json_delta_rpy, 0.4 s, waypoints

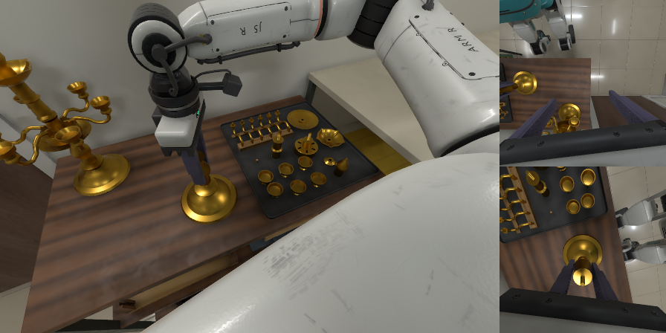R 419 -91 125, 0 0 -100, -84 54 0, 41. L 450 260 324, 0 0 -100, 0 100 0, 128. Base. Head -32 52. Camera 134 -40 477, 53 -33 -78, -53 -85 0

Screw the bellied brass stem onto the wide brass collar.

{"right": {"position": {"x": -0.2, "y": 0.1, "z": -1.9}, "rotation": {"roll": 0.1, "pitch": 0.1, "yaw": -0.1}, "grip": 0.24}, "left": {"position": {"x": 0.4, "y": -0.7, "z": -0.4}}, "base": {"forward": -0.4, "left": 0.0, "turn_left": 0.0}, "head": {"pan": 0.1, "tilt": 0.0}}
